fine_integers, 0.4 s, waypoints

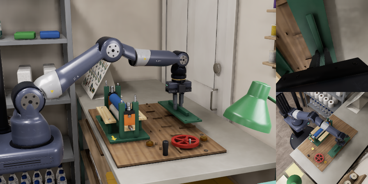R 713 94 964, 0 0 -100, 100 0 0, 16. Base. Camera 111 -1284 1415, 28 93 -25, 96 -29 -1
71284,9382,96377,-22229,-22183,43,1577,0,0,0

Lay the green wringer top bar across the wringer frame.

61451,9220,107796,-22236,-22189,3,855,0,-9,1
